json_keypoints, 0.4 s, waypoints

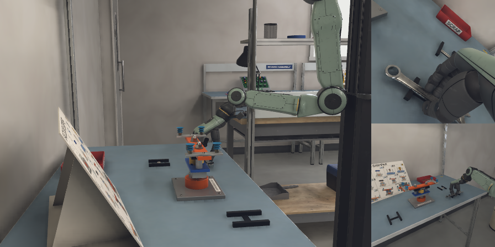R 471 1 22, 2 0 -100, 98 21 2, 16, tips 20 37 148, 30 73 150, 8 73 150, -13 48 80. Base. Camera 425 1383 389, 9 -98 -17, -100 -9 -1
{"arm": {"points": [469.2, 0.7, 142.3, 453.3, -3.3, 22.0, 488.8, 4.4, 22.6], "thumb": [19.8, 37.5, 148.4], "index": [30.4, 73.0, 150.0], "middle": [8.3, 72.8, 150.1], "ring": [-13.5, 48.4, 79.8]}, "base": [0.0, 0.0, 0.000]}

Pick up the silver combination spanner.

{"arm": {"points": [469.2, 0.7, 142.3, 461.3, -1.5, 22.2, 480.8, 2.7, 22.5], "thumb": [21.6, 54.1, 143.8], "index": [29.7, 64.2, 147.4], "middle": [7.4, 64.3, 146.6], "ring": [-13.5, 48.4, 75.8]}, "base": [0.0, 0.0, -0.001]}
